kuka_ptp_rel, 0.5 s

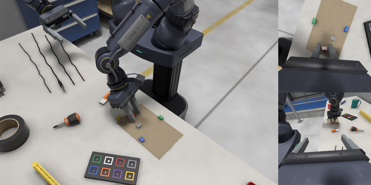R joints 2 34 -1 98 52 72 57, 456 -38 1036, -13 93 -36, 99 11 -6, 110. L joints 8 41 4 92 -54 65 134, 489 339 881, -10 40 -91, 97 25 0, 27. Torso joints 507. Camera 816 683 1486, -49 -48 -72, -70 72 0

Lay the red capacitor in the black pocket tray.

L: PTP_REL {A1 -0.05, A2 0.01, A3 0.03, A4 0.09, A5 -0.15, A6 -0.08, A7 -0.28}
L: GRIP(16.2)
